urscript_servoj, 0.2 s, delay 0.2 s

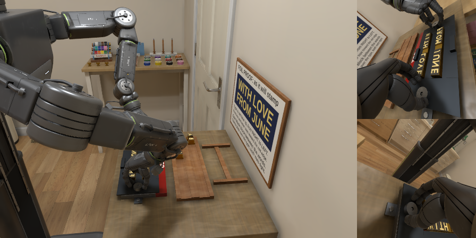R joints 83 40 -118 87 124 -74 -123, 401 -190 37, -3 2 -100, -91 40 3, 31, tips 12 17 105, 20 61 106, 6 61 105, -8 34 55, -18 33 50. L joints 95 29 -140 119 5 -32 96, 408 41 41, 3 -5 -100, -63 78 -6, 33, tips 11 -15 104, 20 -61 105, 6 -61 105, -8 -34 56, -18 -33 50. Torso joints 856. Base. Camera 461 -766 555, 9 88 -47, 99 -11 0
servoj([1.4429, 0.7025, -2.0539, 1.5242, 2.1639, -1.2893, -2.1513]) # right
rq_move(157) # right
set_thumb([0.012, 0.017, 0.105]) # right
set_index([0.020, 0.061, 0.106]) # right
set_middle([0.006, 0.061, 0.105]) # right
set_ring([-0.008, 0.034, 0.055]) # right
set_little([-0.018, 0.033, 0.050]) # right
servoj([1.6619, 0.5014, -2.4439, 2.0800, 0.0904, -0.5583, 1.6805]) # left
rq_move(150) # left
set_thumb([0.011, -0.015, 0.104]) # left
set_index([0.020, -0.061, 0.105]) # left
set_middle([0.006, -0.061, 0.105]) # left
set_ring([-0.008, -0.034, 0.056]) # left
set_little([-0.018, -0.033, 0.050]) # left
set_torso([0.856])
set_base([0.000, 0.000, 0.0000])

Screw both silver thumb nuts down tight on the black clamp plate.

servoj([1.5905, 0.4299, -2.3163, 1.5132, 2.0654, -1.4056, -2.6443]) # right
rq_move(158) # right
set_middle([0.006, 0.060, 0.105]) # right
set_ring([-0.009, 0.034, 0.055]) # right
set_little([-0.017, 0.033, 0.049]) # right
servoj([1.3473, 0.4972, -2.1206, 2.1357, 0.3011, -1.3075, 1.9058]) # left
rq_move(158) # left
set_thumb([0.013, -0.018, 0.104]) # left
set_torso([0.857])
set_base([0.000, 0.000, -0.0003])
